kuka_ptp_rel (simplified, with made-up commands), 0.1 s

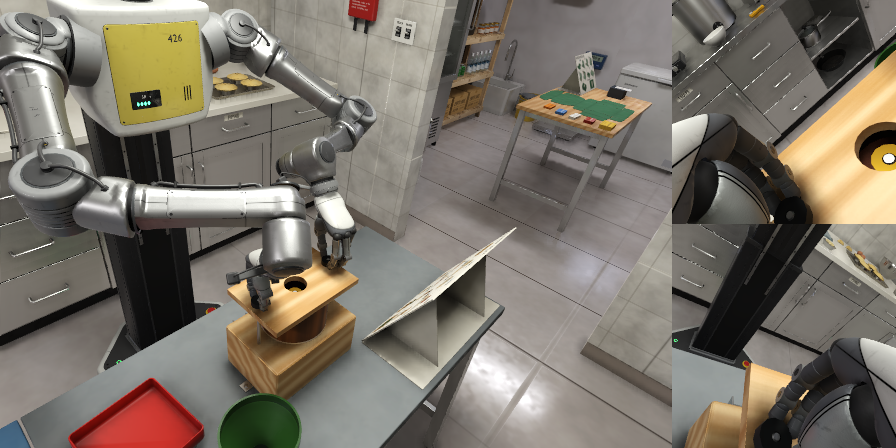R joints 66 30 -63 75 108 -96 -101, 605 -80 254, 1 2 -100, -92 39 0, 22, tips 16 33 134, 26 73 135, 6 69 134, -11 46 60. L joints 44 45 -65 119 24 -77 72, 600 119 254, -1 -1 -100, -99 16 1, 22, tips 16 -32 134, 26 -71 135, 6 -69 135, -11 -47 60. Torso joints 889. Base. Camera 1099 -468 865, -53 64 -56, 72 69 10

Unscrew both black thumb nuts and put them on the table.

R: PTP_REL {A1 1.62, A2 -0.50, A3 -2.90, A4 -0.30, A5 0.34, A6 -0.38, A7 -4.65}
R: GRIP(6.5)
L: PTP_REL {A1 -0.12, A2 -1.72, A3 0.35, A4 -0.66, A5 -0.91, A6 -3.94, A7 3.91}
L: GRIP(7.4)
